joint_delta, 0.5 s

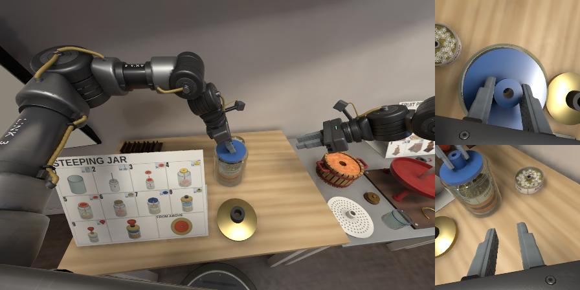R joints 101 64 -99 112 -40 20 -101, 536 -248 209, 26 72 -64, 94 -34 -1, 26. L joints 103 16 -95 101 -61 9 -80, 523 -7 181, 8 -41 -91, -98 -19 0, 32. Torso joints 701. Base. Head 5 45. Camera 132 7 579, 70 6 -71, 9 -100 0

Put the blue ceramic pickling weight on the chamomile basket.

R502501501501499501502499 L455499461501540452480469 T498 B500500500
